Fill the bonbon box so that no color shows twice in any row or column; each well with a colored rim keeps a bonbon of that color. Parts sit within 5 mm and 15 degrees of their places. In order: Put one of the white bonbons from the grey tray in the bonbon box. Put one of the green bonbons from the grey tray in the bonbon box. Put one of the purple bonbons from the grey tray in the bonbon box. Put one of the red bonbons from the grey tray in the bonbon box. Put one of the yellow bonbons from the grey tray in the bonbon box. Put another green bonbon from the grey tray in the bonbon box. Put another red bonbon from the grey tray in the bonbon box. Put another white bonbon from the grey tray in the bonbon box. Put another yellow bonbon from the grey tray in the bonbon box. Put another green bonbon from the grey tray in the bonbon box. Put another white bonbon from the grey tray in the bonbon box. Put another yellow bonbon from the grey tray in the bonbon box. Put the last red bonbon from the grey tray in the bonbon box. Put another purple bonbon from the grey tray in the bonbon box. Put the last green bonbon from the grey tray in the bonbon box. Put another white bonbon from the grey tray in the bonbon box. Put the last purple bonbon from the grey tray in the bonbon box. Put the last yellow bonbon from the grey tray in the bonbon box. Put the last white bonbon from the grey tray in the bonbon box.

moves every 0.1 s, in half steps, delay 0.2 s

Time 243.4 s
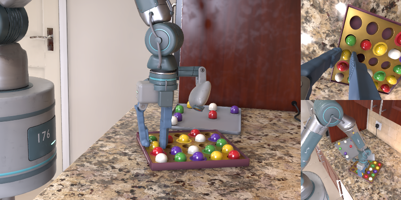C514 R509589492500600500598500519030e463443509

hold
R498480502
R500460504500502500500
R510444523500504500500
R525442546500506500500
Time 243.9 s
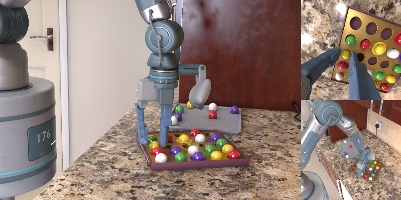C514 R509586492500600500598500519030e462442509

R540458573500508500500
R551476590500508500497
R557490599500510500500
R557494599500510498500
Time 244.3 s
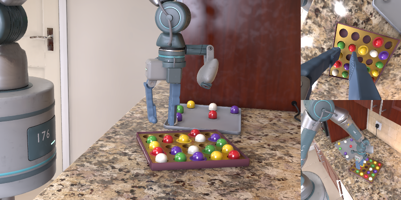C514 R515577503500600500599500514030e458437516

R555498598502508498500
R555498598502508498500
R555498598502510500500
R557498597500510500500
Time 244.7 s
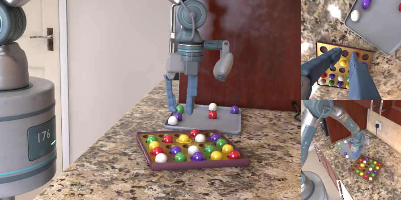C514 R528576524500600499600500507027e463440527

R557498597500508498500
R555500596502508498500
R553500596502508498500
R553504592502508498500
